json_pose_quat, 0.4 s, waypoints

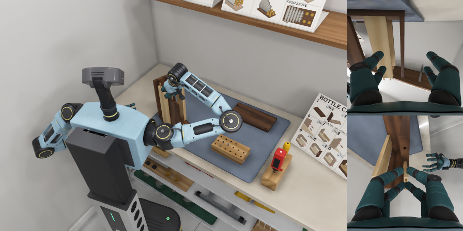R 358 -135 325, 33 38 -87, -79 61 -3, 3, tips 18 -9 131, 19 10 131, -19 6 130, -19 -6 130. L 364 90 117, 81 -59 0, 59 81 0, 86, tips 19 51 131, 19 -51 131, -19 -51 131, -19 51 131. Base. Camera -655 -645 1291, 63 32 -71, 37 -92 -8
{"right": {"position": [0.358, -0.135, 0.325], "rotation": [0.239, -0.428, 0.866, 0.099], "gripper": 0.003, "thumb": [0.018, -0.009, 0.131], "index": [0.019, 0.010, 0.131], "middle": [-0.019, 0.006, 0.130], "ring": [-0.019, -0.006, 0.130]}, "left": {"position": [0.364, 0.090, 0.117], "rotation": [0.672, 0.219, 0.672, -0.220], "gripper": 0.086, "thumb": [0.019, 0.051, 0.131], "index": [0.019, -0.051, 0.131], "middle": [-0.019, -0.051, 0.131], "ring": [-0.019, 0.051, 0.131]}, "base": [0.000, 0.000, 0.000]}

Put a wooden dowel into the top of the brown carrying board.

{"right": {"position": [0.357, -0.136, 0.324], "rotation": [0.239, -0.428, 0.866, 0.100], "gripper": 0.013, "thumb": [0.018, -0.014, 0.131], "index": [0.019, 0.014, 0.131], "middle": [-0.019, 0.013, 0.130], "ring": [-0.019, -0.012, 0.130]}, "left": {"position": [0.364, 0.089, 0.117], "rotation": [0.671, 0.223, 0.672, -0.220], "thumb": [0.019, 0.052, 0.132], "index": [0.019, -0.052, 0.131], "middle": [-0.019, -0.052, 0.131]}, "base": [0.000, -0.001, 0.000]}
